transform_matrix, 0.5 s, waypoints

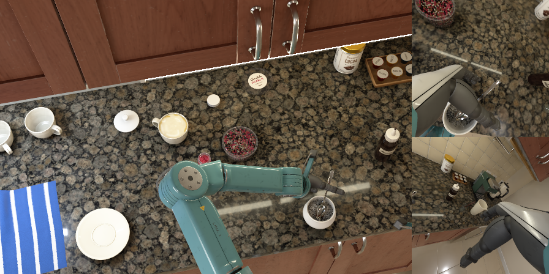R 463 1 286, 0 0 -100, 100 0 0, 96, tips 15 -12 123, 21 106 124, 4 106 125. L 506 262 67, 45 -72 -52, -14 -63 76, 96, tips 15 12 123, 21 -104 125, 4 -106 125. Camera -174 126 1579, 37 29 -88, 57 -82 -4
right matrix: -0.001 1.000 0.000 0.463 1.000 0.001 0.000 0.001 0.000 0.000 -1.000 0.286; gripper: 0.096; thumb: 0.015 -0.012 0.123; index: 0.021 0.106 0.124; middle: 0.004 0.106 0.125
left matrix: 0.882 -0.136 0.451 0.506 0.274 -0.632 -0.725 0.262 0.384 0.763 -0.520 0.067; gripper: 0.096; thumb: 0.015 0.012 0.123; index: 0.021 -0.104 0.125; middle: 0.004 -0.106 0.125

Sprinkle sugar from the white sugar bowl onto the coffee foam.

right matrix: 0.000 1.000 0.000 0.463 1.000 0.000 0.000 0.002 0.000 0.000 -1.000 0.286
left matrix: 0.891 -0.143 0.430 0.508 0.275 -0.584 -0.764 0.264 0.361 0.799 -0.481 0.068; gripper: 0.068; thumb: 0.015 -0.008 0.124; index: 0.021 -0.091 0.125; middle: 0.004 -0.088 0.125
